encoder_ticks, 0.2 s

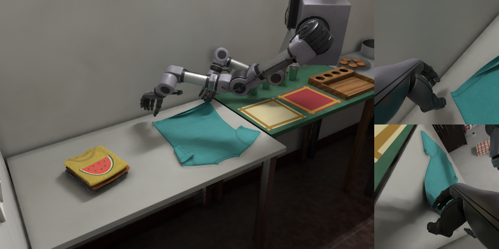R joints 9 -2 102 -148 92 75, 471 -67 877, 48 -3 -88, -19 97 -14, 41, tips 15 19 124, 23 75 126, 5 74 125, -13 75 121, -34 75 109. L joints 45 -9 52 18 -61 -57, 718 110 876, 24 7 -97, -59 81 -9, 40, tips 15 -19 124, 23 -75 125, 5 -75 125, -13 -75 121, -34 -75 110. Torso joints 468. Base. Camera 320 1555 1703, 13 -84 -52, -99 -15 -2
2149,2022,3208,363,3091,2896,41,15,19,124,23,75,126,5,74,125,-13,75,121,-34,75,109,2565,1942,2640,2256,1354,1396,40,15,-19,124,23,-75,125,5,-75,125,-13,-75,121,-34,-75,110,468,0,0,2048

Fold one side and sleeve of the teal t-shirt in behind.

2149,2021,3210,357,3094,2895,42,15,18,124,23,76,126,5,76,125,-13,77,121,-34,77,109,2565,1942,2640,2256,1354,1396,40,15,-19,124,23,-75,125,5,-75,125,-13,-75,121,-34,-75,109,468,0,0,2048
